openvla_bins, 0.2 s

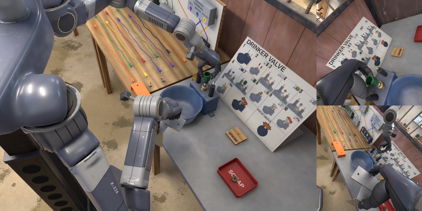R 21 54 916, 0 63 78, 51 -67 54, 83, tips 16 -2 125, 24 96 126, 6 96 126, -10 43 56, -22 42 51. L 210 -131 1116, 0 63 78, -99 -8 7, 24, tips 15 -26 124, 24 -64 125, 6 -66 126, -10 -43 56, -22 -42 51. Base. Camera 978, -1 -63 -78

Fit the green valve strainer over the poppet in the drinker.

128 128 128 128 128 128 181 128 128 128 128 128 128 128 128 128 128 128 128 128 128 128 128 129 129 128 128 128 24 128 128 128 128 128 128 128 128 128 128 128 128 128 128 128 128 128 128
